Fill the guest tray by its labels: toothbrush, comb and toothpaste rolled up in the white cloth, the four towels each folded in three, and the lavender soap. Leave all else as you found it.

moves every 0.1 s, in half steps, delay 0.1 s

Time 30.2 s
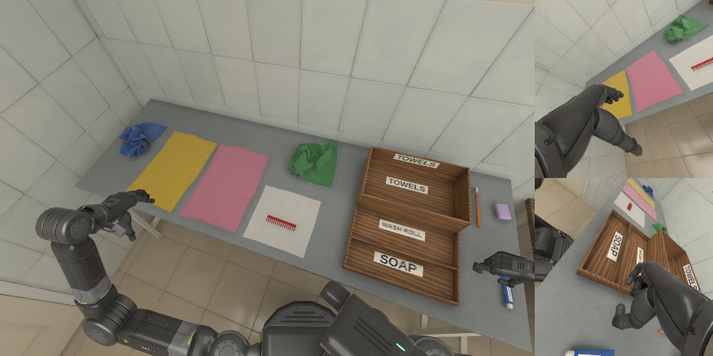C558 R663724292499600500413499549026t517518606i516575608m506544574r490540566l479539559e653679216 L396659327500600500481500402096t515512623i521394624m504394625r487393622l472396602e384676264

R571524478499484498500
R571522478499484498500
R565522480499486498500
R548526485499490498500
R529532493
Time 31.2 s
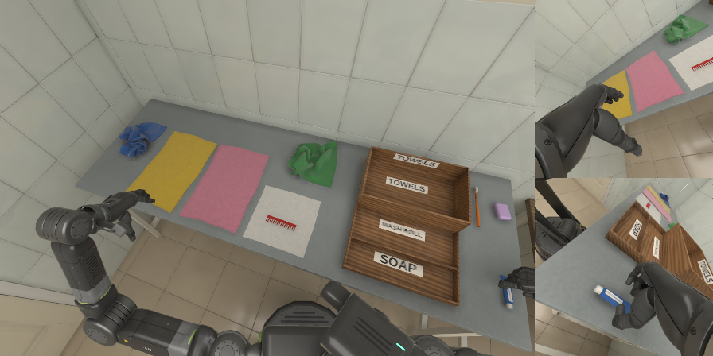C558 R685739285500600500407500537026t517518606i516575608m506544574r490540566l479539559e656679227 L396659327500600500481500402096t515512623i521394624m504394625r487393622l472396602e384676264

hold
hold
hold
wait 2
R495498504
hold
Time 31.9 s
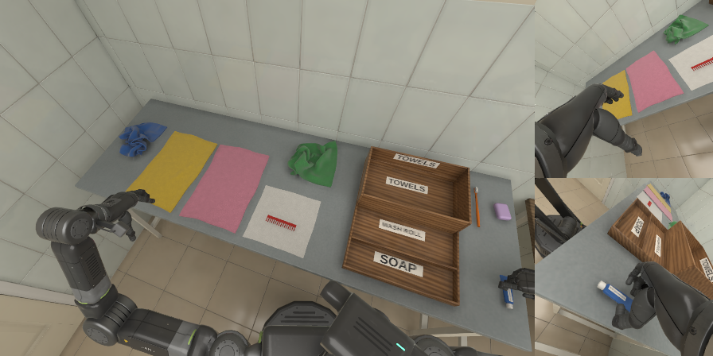C558 R686741285500600500407500537026t517518606i516575608m506544574r490540566l479539559e656679228 L396659327500600500481500402096t515512623i521394624m504394625r487393622l472396602e384676264

hold
hold
R499510503498502501500
R499520503
R498522501500502500500
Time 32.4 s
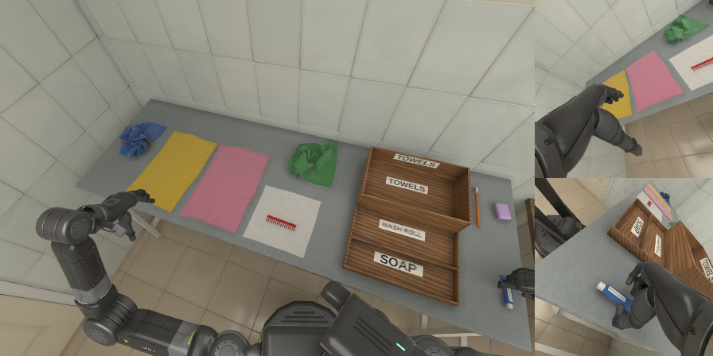C558 R685742285500600500407500538026t517518606i516575608m506544574r490540566l479539559e656679228 L396659327500600500481500402096t515512623i521394624m504394625r487393622l472396602e384676264

R496520501
R496522499500502500500
R496522501500502500500
R498512501500502500500
hold
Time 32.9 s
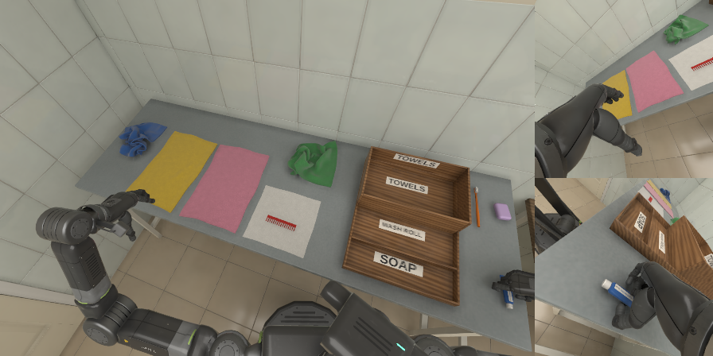C558 R685748285500600500408500539026t517518606i516575608m506544574r490540566l479539559e656679229 L396659327500600500481500402096t515512623i521394624m504394625r487393622l472396602e384676264

hold
Rt500502500i500497499
Rt500504500i500495499
hold
Rt500503500i500495500
Rt500502500i500496500
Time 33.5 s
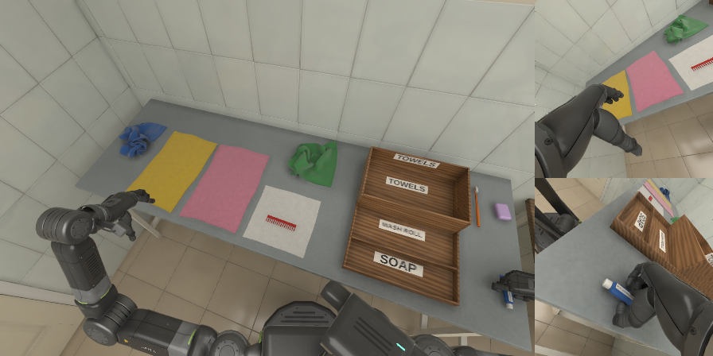C558 R685748285500600500408500539020t516522606i517571607m506544574r490540566l479539559e656679229 L396659327500600500481500402096t515512623i521394624m504394625r487393622l472396602e384676264

Ri500496500
Rt501503500i501495500
Rt501503500
R499500503t501504500i501496500
Rt500504500i500496500
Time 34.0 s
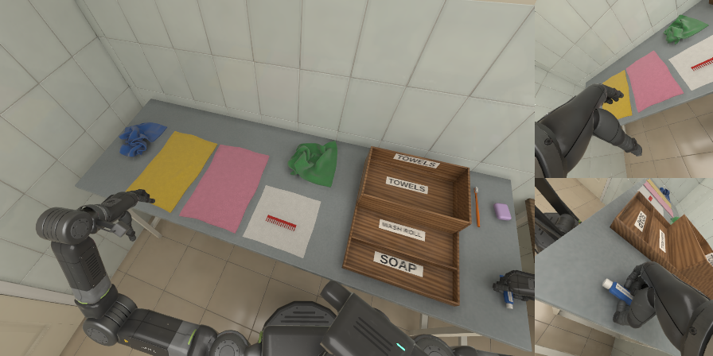C558 R685748285500600500408500539013t517525606i518564607m506544574r490540566l479539559e656679229 L396659327500600500481500402096t515512623i521394624m504394625r487393622l472396602e384676264

Rt500499500i499500500
Rt500501499i500498499m500500499r500500499l500500499
Rt500504498i501496498m500500497r500500497l500500497
Rt500506498i501495498
Ri501495498m500500497r500500497l501501497
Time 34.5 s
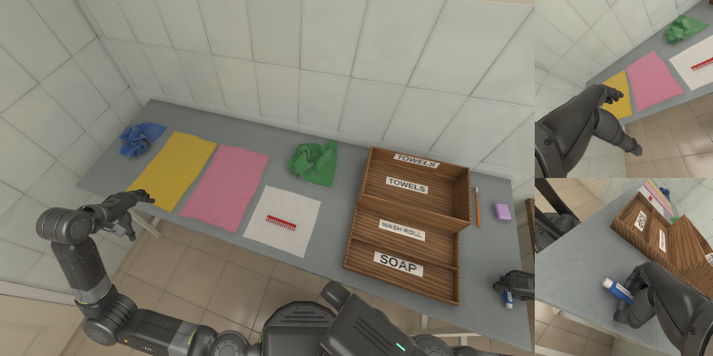C558 R685748285500600500408500539011t517528606i518563607m506544572r490540564l479539557e656679229 L396659327500600500481500402096t515512623i521394624m504394625r487393622l472396602e384676264

Rt500505499i501493498m500500497r500500497l501501498
Rm500500497l501501498
Rm500500497r500500497l500500498
hold
R500498500i501493497m500500497r500501497l500500498
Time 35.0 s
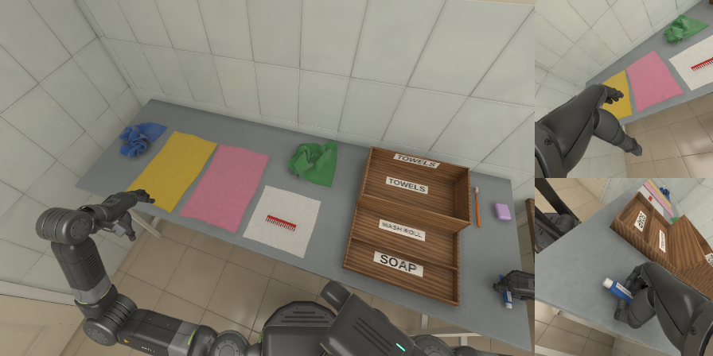C558 R685748285500600500408500539010t517528607i518564608m506544567r490540560l479540554e656679229 L396659327500600500481500402096t515512623i521394624m504394625r487393622l472396602e384676264

R500492500
R499484503
R499478503m500501498r500501498l500501498
R498476501
R498476501
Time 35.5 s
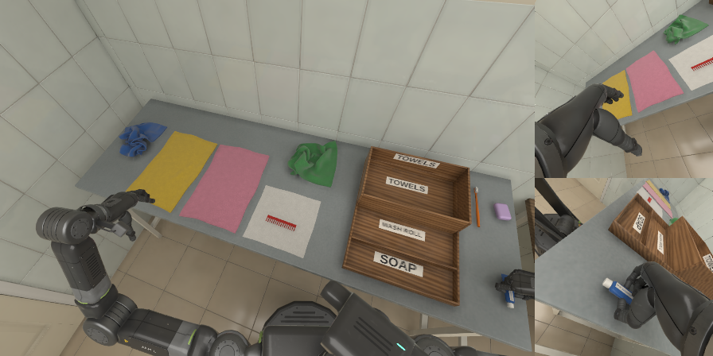C558 R685745285500600500408500539010t517529607i518564608m506544564r490541557l478541552e656679228 L396659327500600500481500402096t515512623i521394624m504394625r487393622l472396602e384676264

R501478502m500501499r500501499
R501478502
R499480503e500508494
R499486503e499508496
hold
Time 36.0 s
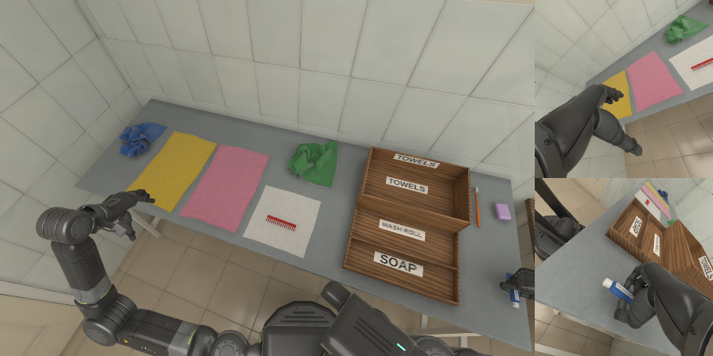C558 R685739285500600500408500539011t517529607i518564608m506546563r490542556l478541551e656679226 L396659327500600500481500402096t515512623i521394624m504394625r487393622l472396602e384676264

hold
hold
R487476504
R475452508
R471442507
R473444506
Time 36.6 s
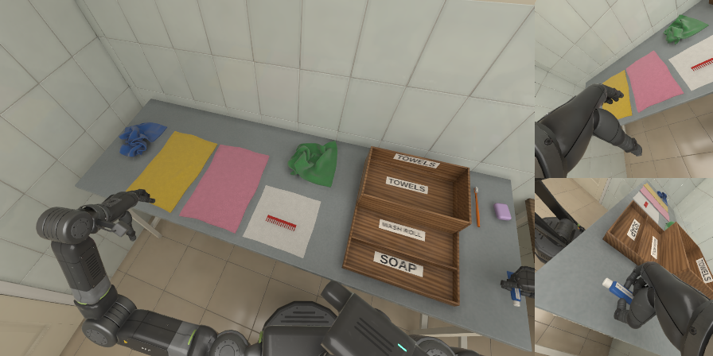C558 R682733285500600500408500539011t517529607i518564608m506546563r490542556l478541551e655679223 L396659327500600500481500402096t515512623i521394624m504394625r487393622l472396602e384676263

R473444508
R470446511
R453462519500506500500
R438478523500512500500
R431484528501514502500
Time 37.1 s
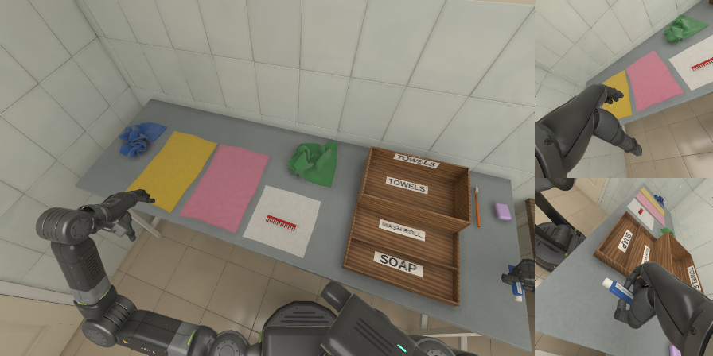C558 R672721288501600500409501542011t517529607i518564608m506546563r490542556l478541551e654679218 L396659327500600500481500402096t515512623i521394624m504394625r487393622l472396602e384676263

R429484528501516502500
R429484528501516502500
R429484528500514500500
R430484530500514500500e498506492
R432486530501514502500
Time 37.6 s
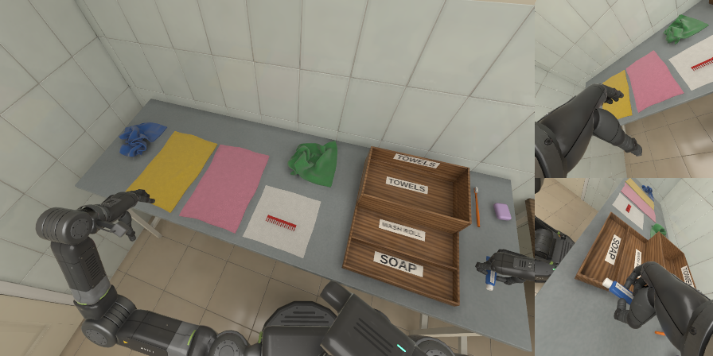C558 R655717295501600500415501553011t517529607i518564608m506546563r490542556l478541551e653679214 L396659327500600500481500402096t515512623i521394624m504394625r487393622l472396602e384676263

R431486528501514502500
R429488528500516500500
R424490532500518500500
R421498535501520502500
R417500536501522502500
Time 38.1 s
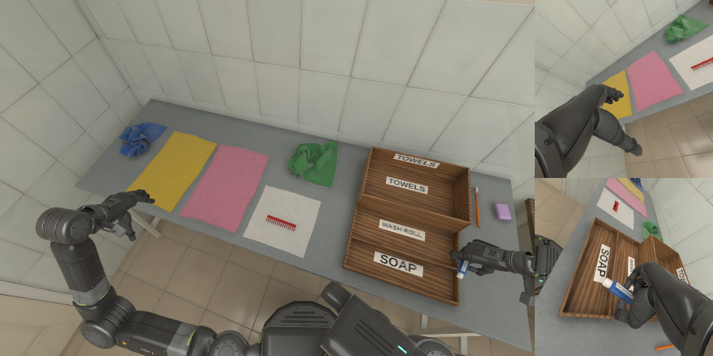C558 R636714302501600499424501565011t517529607i518564608m506546563r490542556l478541551e653679214 L396659327500600500481500402096t515512623i521394624m504394625r487393622l472396602e384675263

R417502536501524502500e507502523
R419502536500524500500
R419500536502524499500
R419500536503524501500
R419502536501522502500
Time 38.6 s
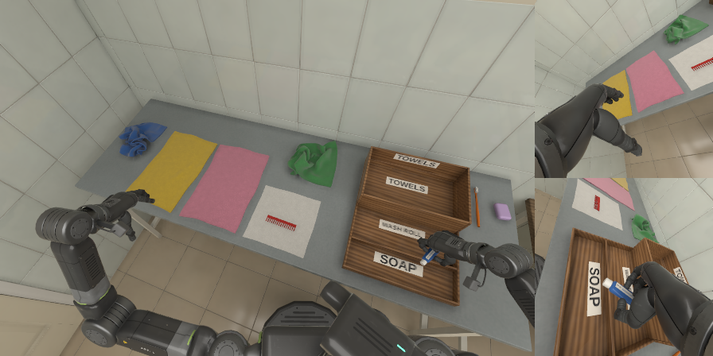C558 R614715311501600500439501579011t517529607i518564608m506546563r490542556l478541551e655678221 L396659327500600500481500402096t515512623i521394624m504394625r487393622l472396602e384676263

R416502534501522502500
R419500536500524500500
R419502536500524500500
R419502536501524502500
R418502534501524502500
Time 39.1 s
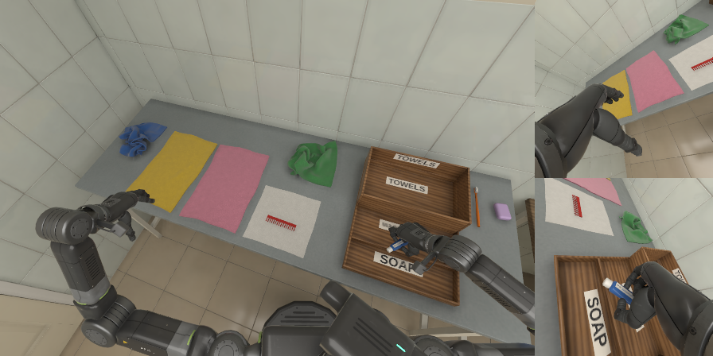C558 R592715320501600500457500590011t517529607i518564608m506546563r490542556l478541551e657677243 L396659327500600500481500402096t515512623i521394624m504394625r487393622l472396602e384676263

R418500534500524500500
R419500536500524500500e465496630
R419500536500524500500e454490627
R419500536500524500500
R418500534500522500500
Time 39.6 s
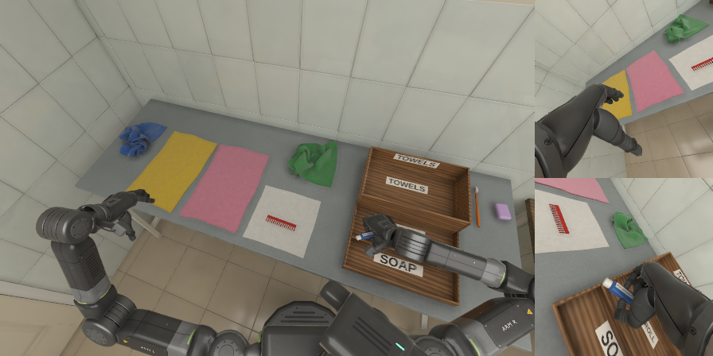C558 R570716329500600500478500597011t517529607i518564608m506546563r490542556l478541551e649676276 L396659327500600500481500402096t515512623i521394624m504394625r487393622l472396602e384676264

R418502532500522500500
R420502531500524500500
R420502533501524502500
R420502533501522502500e406494575
R423510528500520500500e407494565
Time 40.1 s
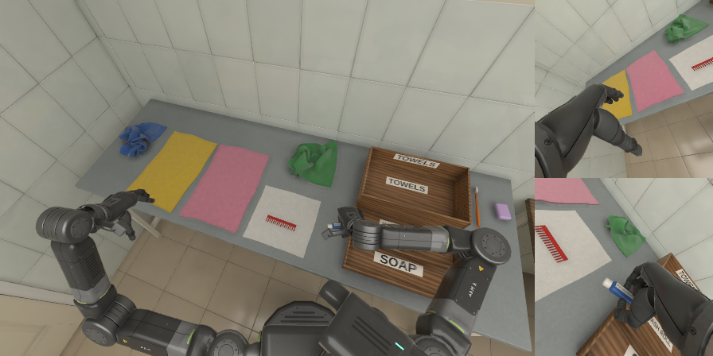C558 R545717339500600499501501600011t517529607i518564608m506546563r490542556l478541551e622675308 L396660327500600500481500402096t515512623i521394624m504394625r487393622l472396602e384676264

R424516526502518499500e406500554
R427520523502516499500e409508545
R427522521500516500500e409510539
R427522523500518500500t499504498i501492496r499501500l500501500e410512532
R426522523501518502500e405512525
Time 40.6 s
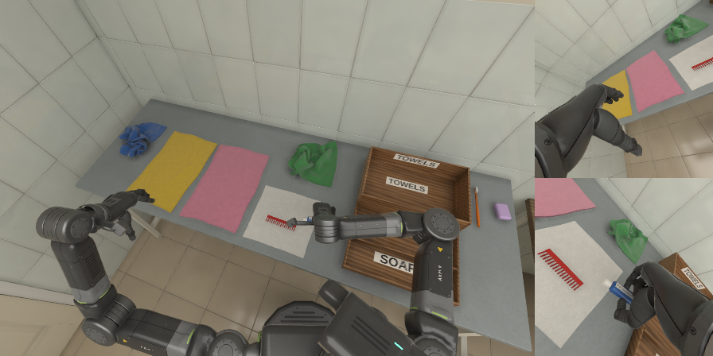C558 R525722346500600499517501598011t517529607i518564608m506546563r490542556l478541551e598677320 L396660327500600500481500402096t515512623i521394624m504394625r487393622l472396602e384676264

R426522523503516501500
R427520523503516501500
R429520520500516500500
R431522519500516500500
R448526516503510501500
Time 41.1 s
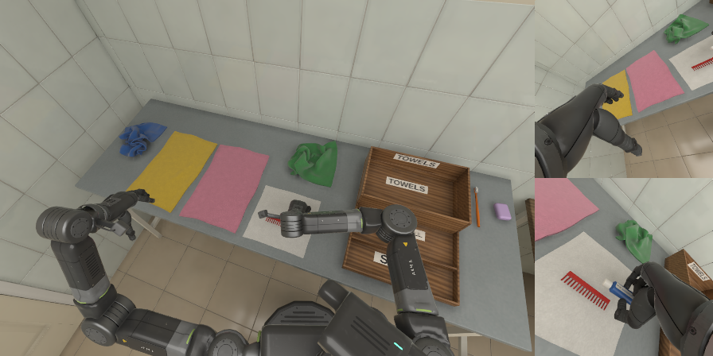C558 R507728352500600499531501595011t517529607i518564608m506546563r489543556l478542551e578680323 L396660327500600500481500402096t515512623i521394624m504394625r487393622l472396602e384676264

R469530508503506501500
R478532505e470512497
R480532504500502500500
R481532506500504500500
R480530504
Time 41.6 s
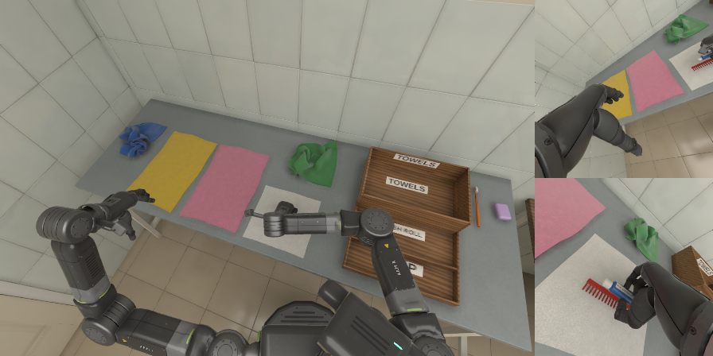C558 R496736355500600500537500593011t517529607i518564608m506546563r489543556l478542551e566684322 L396659327500600500481500402096t515512623i521394624m504394625r487393622l472396602e384675264

R488518502
hold
hold
hold
hold
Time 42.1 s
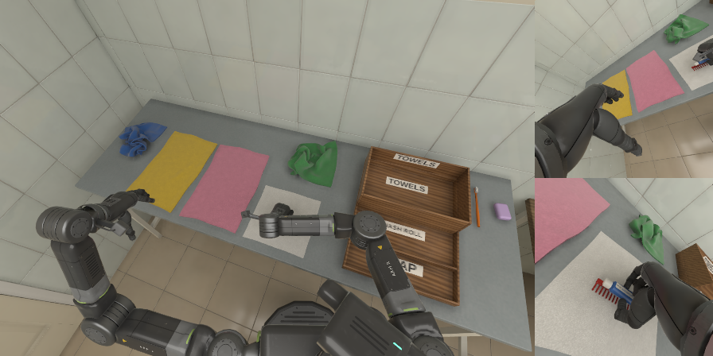C558 R493741356500600500538500592011t517529607i518564608m506546563r489543556l478542551e563687322 L396659327500600500481500402096t515512623i521394624m504394625r487393622l472396602e384675264

hold
R503496497
hold
R503498497
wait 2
R502502499
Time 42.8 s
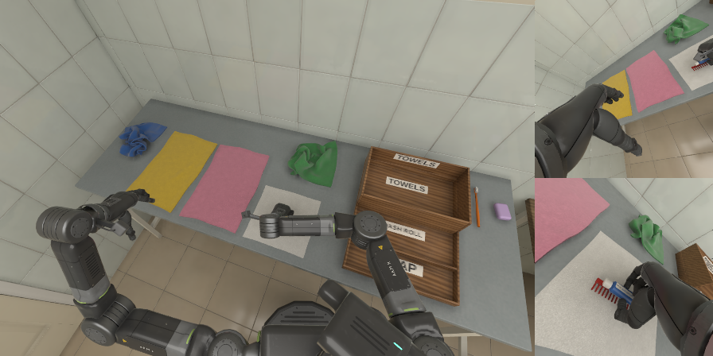C558 R494741356500600500538500592011t517529607i518564608m506546563r489543556l478542551e563687322 L396659327500600500481500402096t515512623i521394624m504394625r487393622l472396602e384675264

R504508499
R503512497
R501510497
R501510497
R502510499
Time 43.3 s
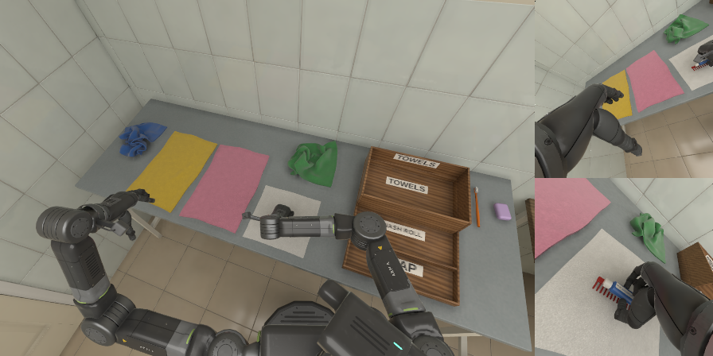C558 R494743356500600500538500592011t517529607i518564608m506546563r489543556l478542551e563688322 L396659327500600500481500402096t515512623i521394624m504394625r487393622l472396602e384675264

R504512499
R502510499
R502506499
R501500497
hold
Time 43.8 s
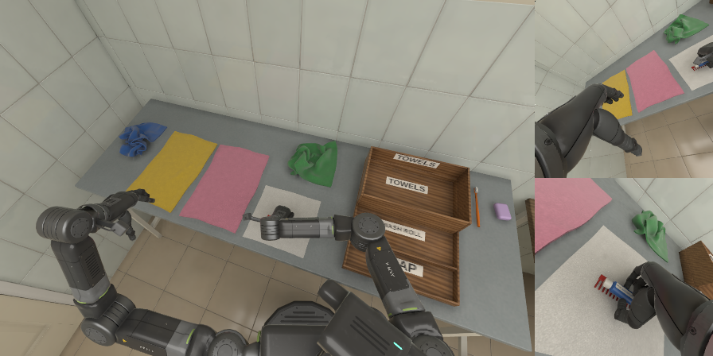C558 R494746356500600500538500592011t517529607i518564608m506546563r489543556l478542551e563690321 L396659327500600500481500402096t515512623i521394624m504394625r487393622l472396602e384675264

hold
Rt500503499i501494497
Rt500501500i500498499
Rt500499500i500501500
Rt500499500i500501500
Rt500498500i500502500
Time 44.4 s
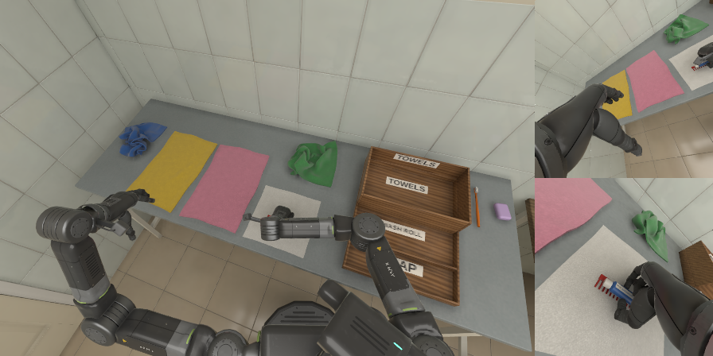C558 R494746356500600500538500592012t517528607i517565608m506546563r489543556l478542551e563690321 L396659327500600500481500402096t515512623i521394624m504394625r487393622l472396602e384675264

Rt500497500
Ri500502500
Rt500499500m500499502r500499502l500499501
Rt500499499i500503499m500498506r500498503l500499502
Rt500495499i499506499m500498507r500498507l501498505
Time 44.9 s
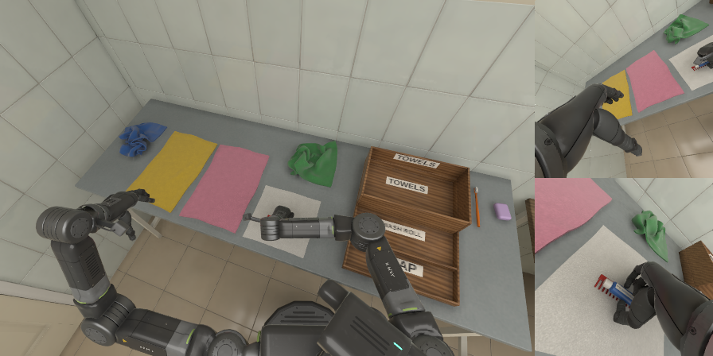C558 R494746356500600500538500592016t517525607i517567608m506545563r489543556l478542551e563690321 L396659327500600500481500402096t515512623i521394624m504394625r487393622l472396602e384675264

Rm500499507r500500505l501499503
Rm500500505r500499503l501498505
Rm500500504r500500502l501499504
Rr500500502
Rr500500502
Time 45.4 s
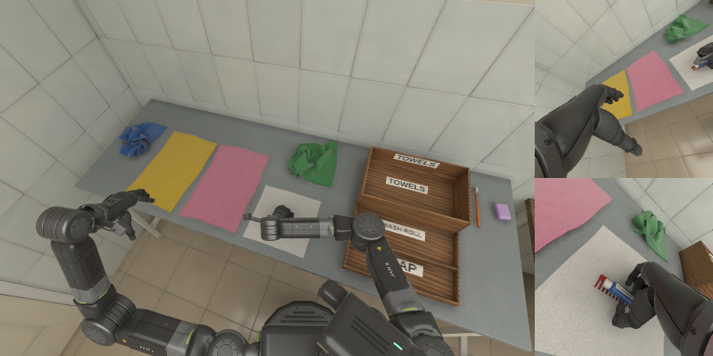C558 R494746356500600500538500592023t517520606i517573607m506543573r490541563l479539558e563690321 L396659327500600500481500402096t515512623i521394624m504394625r487393622l472396602e384675264

Rr500500502l500500501
hold
R502496499r500499501
R502486499
R501474497
R501468497
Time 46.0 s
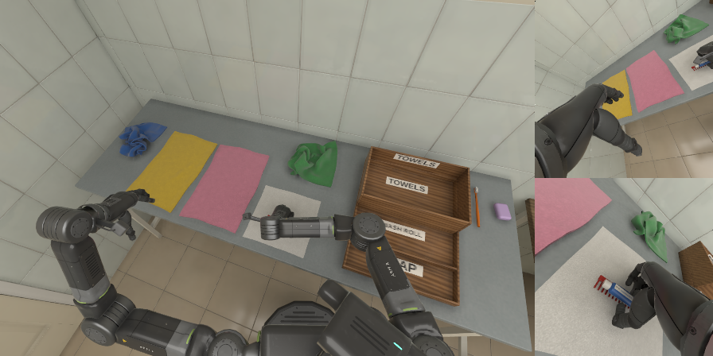C558 R494744356500600500538500592023t517520606i517573607m506543574r490540566l478539559e563689322 L396659327500600500481500402096t515512623i521394624m504394625r487393622l472396602e384675264

R504468499e497478503
R504468499
R505468496t500501500
R519460492500494500500i500498500
R536450487500488500500i500499500
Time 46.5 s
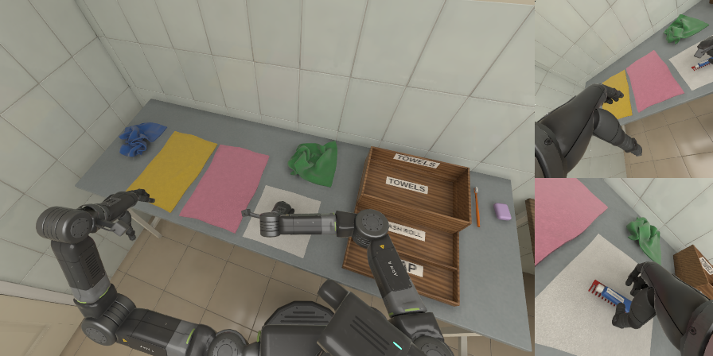C558 R495735355500600500537500593022t517520606i517573607m506543574r490540566l478539559e565684322 L396660327500600500481500402096t515512623i521394624m504394625r487393622l472396602e384676264

R547444483501484502500t499502500i500498500
R548444481500484500500t500505499i501496499m500500497r500501498l501500498
R547446481500484500500t500501500i500499500m500501500r501500500l501500500e554466500
R545446482500484500500t500503500i500497500m500500499r500500499l500500499
R545446482500482500500t500500501i499501501m500500502r500500501l500500501e553460494
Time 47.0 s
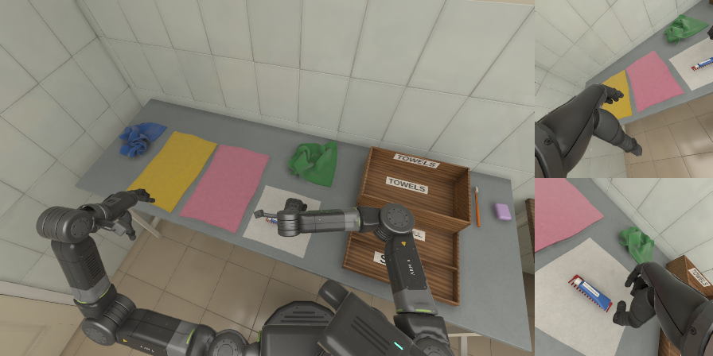C558 R507721351500600501523500597018t517523606i517570607m506544573r490540565l479539559e582676323 L396659327500600500481500402096t515512623i521394624m504394625r487393622l472396602e384675263

R543450483500484500500i500501500e550448491
R528466489498490501500r500500501e531460492
Rt500499500
R502498499
hold
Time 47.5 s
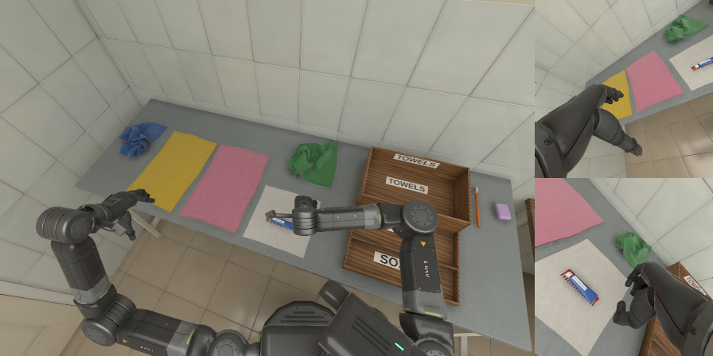C558 R513714349500600500515500599018t517523607i517571607m506543574r490540566l479539559e589669322 L396659327500600500481500402096t515512623i521394624m504394625r487393622l472396602e384676264

hold
hold
hold
R504498499
hold
hold
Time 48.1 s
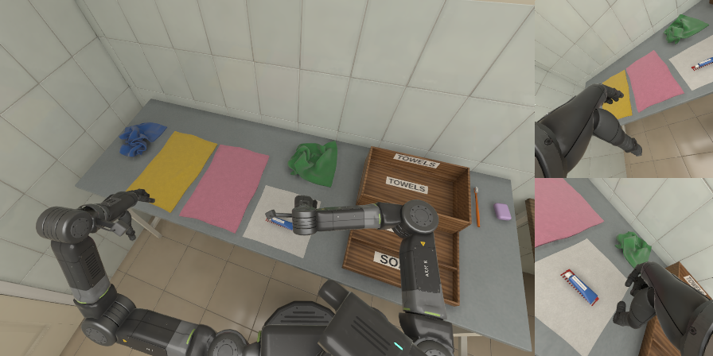C558 R513714349500600500515500599019t517523606i517571607m506543574r490540566l479539559e590669322 L396659327500600500481500402096t515512623i521394624m504394625r487393622l472396602e384676264

hold
B500497500
B498489500
B496478500
B494466500
B493455500
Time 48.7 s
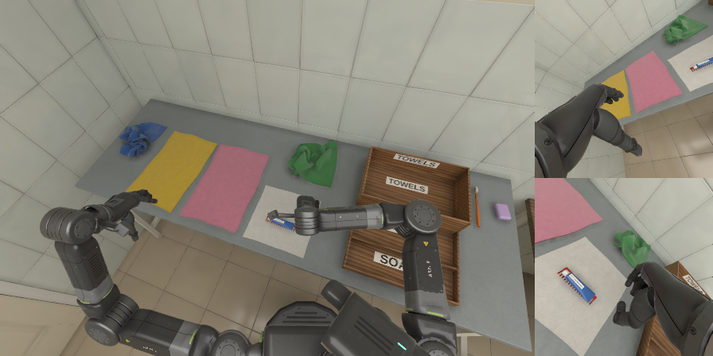C558 R516715349500600500515500599019t517523606i517571607m506543574r490540566l479539559e595669321 L399660327501600500481500402096t515512623i521394624m504394625r487393622l472396602e389676263

R507498496 B491446500
B490441500
B490438500
B489436500
B489438500
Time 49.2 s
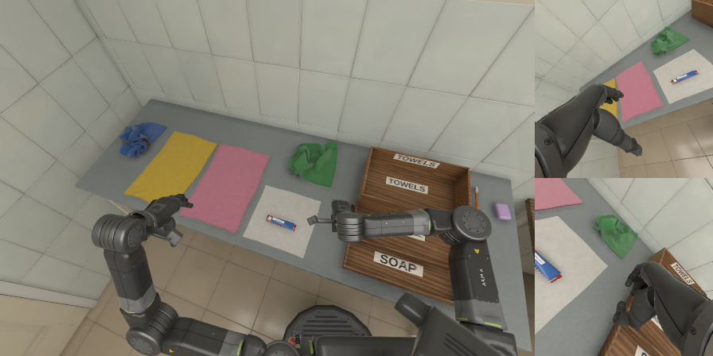C558 R550714342500600500515500599019t517523606i517571607m506543574r490540566l479539559e630669314 L433659320500600500481500402096t515512623i521394624m504394625r487393622l472396602e425676256

R499498498 B490440500
B492446500
B493454500
B494464500
B495475500
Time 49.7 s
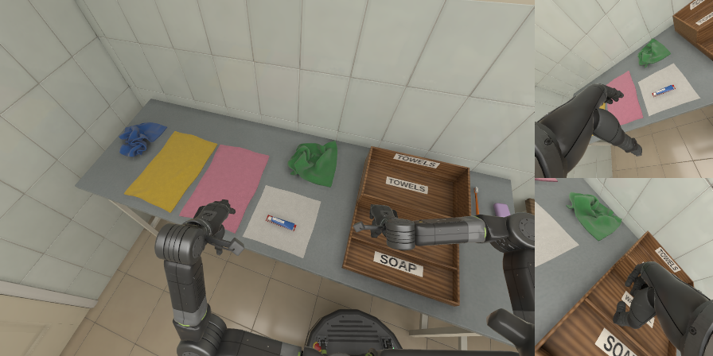C558 R578714337499600500515500599019t517523606i517571607m506543574r490540566l479539559e653669310 L461659315500600500481500402096t515512623i521394624m504394625r487393622l472396602e448676251

B497487500
hold
hold
hold
hold
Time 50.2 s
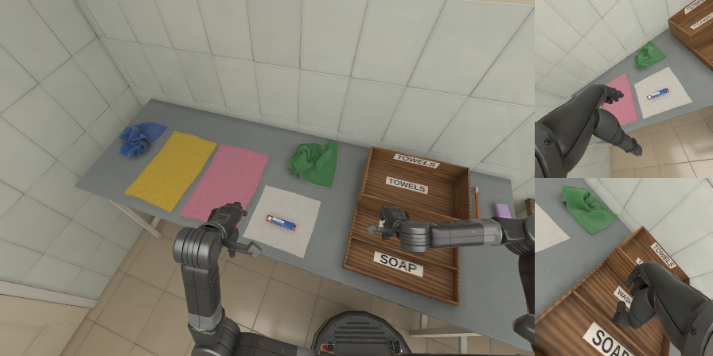C558 R584714335500600500515500599019t517523606i517571607m506543574r490540566l479539559e660669308 L467660314500600500481500402096t515512623i521394624m504394625r487393622l472396602e455676250

hold
hold
hold
hold
R537492497500486500500
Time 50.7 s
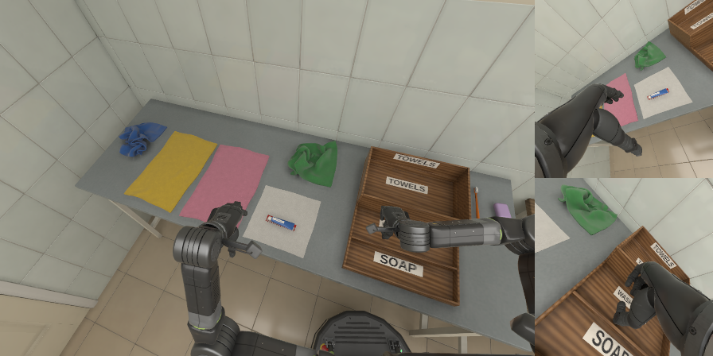C558 R584714336500600500515500599019t517523606i517571607m506543574r490540566l479539559e661669308 L467659314500600500481500402096t515512623i521394624m504394625r487393622l472396602e455676250

R575484493500472500500
R596482493501466502500t500503499i500498499m500500499r500500499 L508494498
R592482492501466502500t500502500i500498500m499500500r500500501
R590482493500466500500m500500499r500500499e602498445
R586482492499466498500i500499501m500500501r500500501
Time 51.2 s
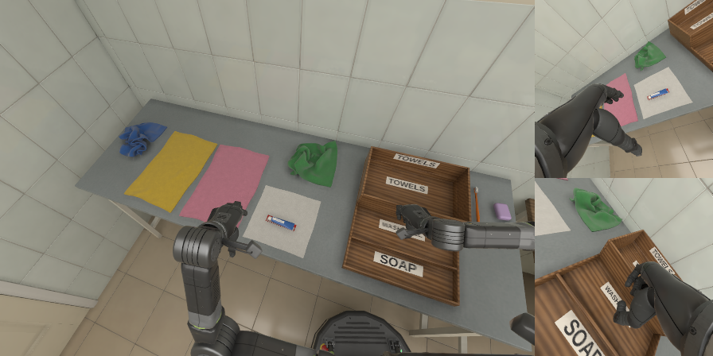C558 R604711334499600500490500599016t517525606i517569607m506543574r490540566l479539559e688670298 L467659314500600500481500402096t515512623i521394624m504394625r487393622l472396602e455675250

R588482494500468500500t500501500i500499500m501500500r500500499
R588484494500468500500i500499500m500500501r500500501
R590484493500466500500i500498499m500500499r500500499
R590484493500466500500t501499500i500500501m499500500r500500501
R590484493500466500500t500502499i500498499m500500499r500500499
